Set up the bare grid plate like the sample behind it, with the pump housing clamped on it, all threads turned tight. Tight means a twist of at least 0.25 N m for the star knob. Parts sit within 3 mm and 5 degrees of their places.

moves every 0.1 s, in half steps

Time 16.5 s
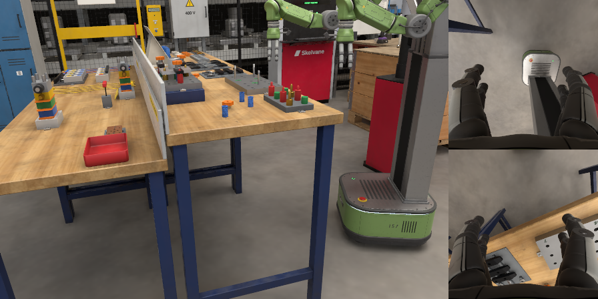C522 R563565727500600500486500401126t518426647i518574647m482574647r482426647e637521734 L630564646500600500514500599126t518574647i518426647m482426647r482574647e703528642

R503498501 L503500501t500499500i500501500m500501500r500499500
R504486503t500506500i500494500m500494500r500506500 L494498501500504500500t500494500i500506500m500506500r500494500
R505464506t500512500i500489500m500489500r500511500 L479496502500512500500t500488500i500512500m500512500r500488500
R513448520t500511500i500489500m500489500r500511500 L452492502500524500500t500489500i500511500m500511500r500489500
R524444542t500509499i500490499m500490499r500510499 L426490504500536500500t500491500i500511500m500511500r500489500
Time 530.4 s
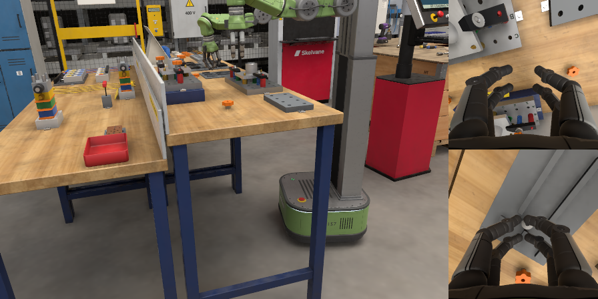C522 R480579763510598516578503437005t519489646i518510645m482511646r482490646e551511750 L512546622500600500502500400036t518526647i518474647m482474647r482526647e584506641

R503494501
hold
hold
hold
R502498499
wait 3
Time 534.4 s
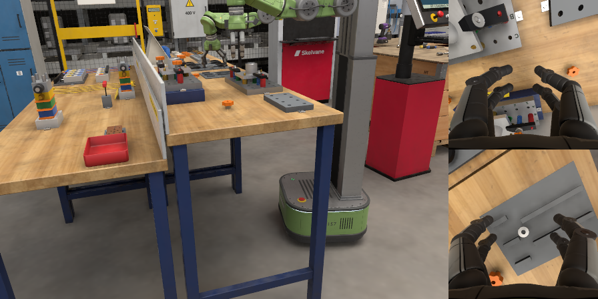C522 R483576766507595531598500480099t519443647i518557647m482556647r482443647e556511747 L512546622500600500502500400036t518526647i518474647m482474647r482526647e584506641

Rt500504500i500490500m500489500r500511500
Rt500505500i500490500m500489499r500511500
Rt500507500i500490497m500488494r500511495
Rt500508500i500489493m500488489r500511490
Rt500509499i500488488m500488486r500512485
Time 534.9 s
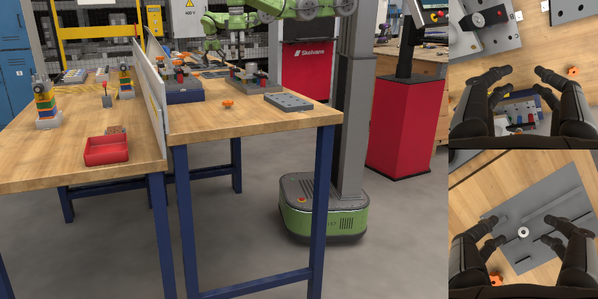C522 R483576766507595531598500480072t519453647i518540642m482536639r482462640e556511747 L512546622500600500502500400036t518526647i518474647m482474647r482526647e584506641

Rt500509495i500488487m500489490r500511489
Rt500509491i500489490m500491494r500510493
Rt500509488i500492495m500497498r500503498
Rt500511489i500498499m500497500r500504500
Rt500509493i500498500m500498500r500502500
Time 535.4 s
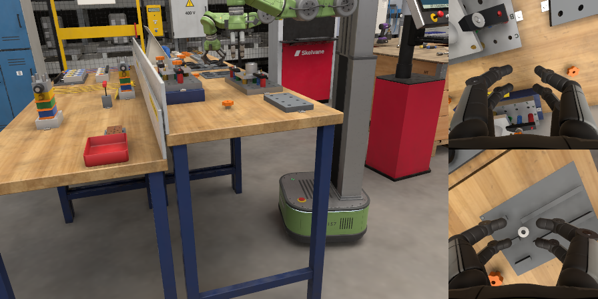C522 R483576766507595531598500480042t519470633i518527631m482527631r482473631e556511747 L512546622500600500502500400036t518526647i518474647m482474647r482526647e584506641

Rt500506498m500499500r500501500
Rt500497502i500494498m500495498r500505498
Rt500502500i500499500m500499500r500501500
hold
Rt500504498m500502501
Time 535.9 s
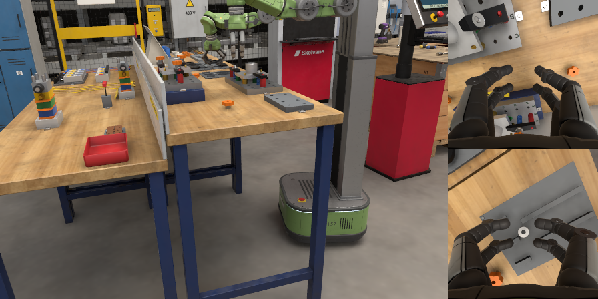C522 R483576766507595531598500480035t519474631i518525631m482524631r482475631e556511747 L512546622500600500502500400036t518526647i518474647m482474647r482526647e584506641

hold
hold
R503512501498500501500
R503524501
R503526501
R500518500
